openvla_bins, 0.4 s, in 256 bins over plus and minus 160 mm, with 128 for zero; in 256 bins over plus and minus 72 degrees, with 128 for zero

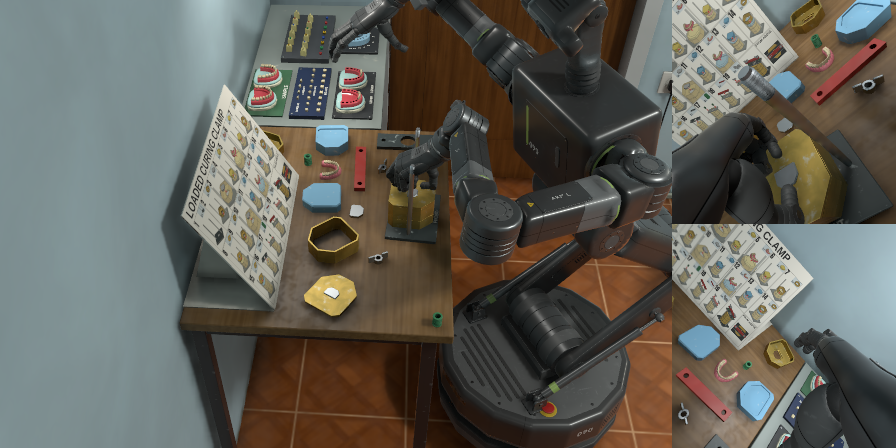R 75 -377 1723, 3 72 70, -98 15 -11, 96, tips 15 -34 109, 21 127 110, 4 128 111, -13 128 107, -30 121 89. L 170 -77 1690, 5 71 70, 98 8 -15, 19, tips 17 -23 107, 17 -71 108, 6 -43 74, -10 -41 64, -22 -40 57. Base. Camera 1219, -3 -71 -70

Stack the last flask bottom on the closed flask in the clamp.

84 153 156 128 137 138 255 128 133 132 128 122 133 128 121 133 128 121 133 128 123 132 127 78 72 128 127 127 49 128 128 128 128 128 128 128 128 129 128 129 129 129 128 129 128 128 128
